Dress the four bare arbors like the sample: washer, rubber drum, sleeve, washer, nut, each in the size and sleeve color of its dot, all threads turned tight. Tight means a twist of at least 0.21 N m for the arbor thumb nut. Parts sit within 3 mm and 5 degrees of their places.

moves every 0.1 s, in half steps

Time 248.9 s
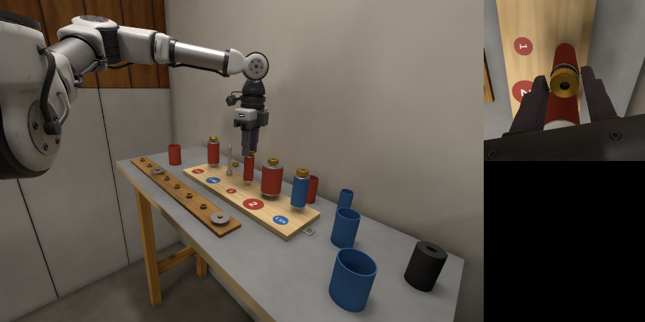C521 R508551400499600500551501586035e419483387

R500500500
R500500500500500500487
hold
hold
hold
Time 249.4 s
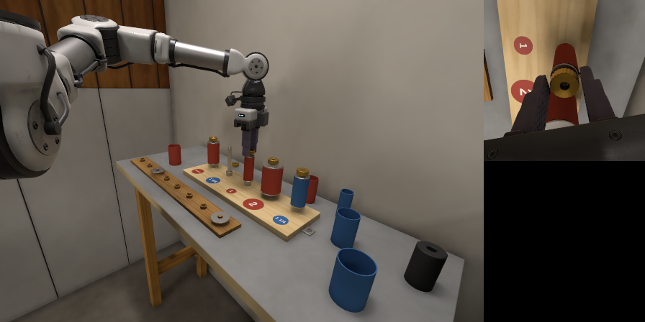C521 R508551400499600500550501586028e419483387

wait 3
R500500500500500500494
hold
hold
R500500500500544500500
R500500500500588500500e493530510
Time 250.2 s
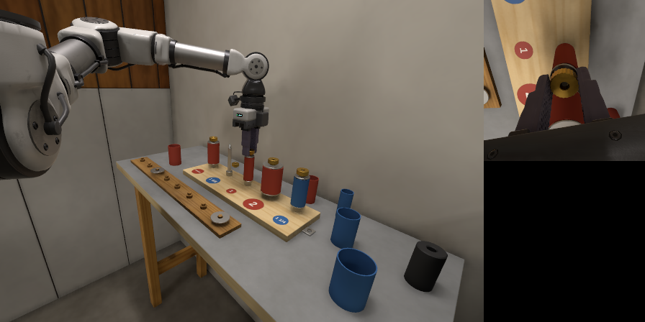C521 R508551400499600500568501574027e419484387

R500500500500606500500
R500500500500606500500
R500500500500606500500
R498500499500606500500
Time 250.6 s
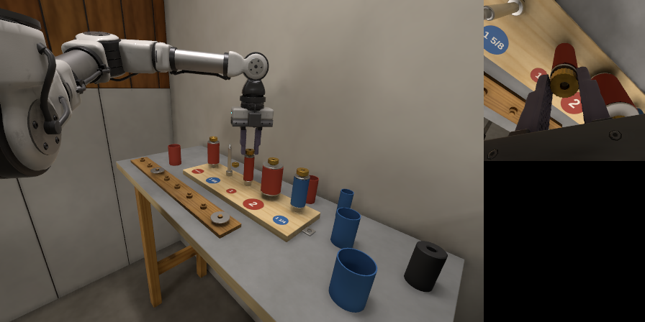C521 R508552400499600500600501505027e418490389

R498500499500606500500
R498500499500606500500
R498500499500608500500
R498500499500608500500
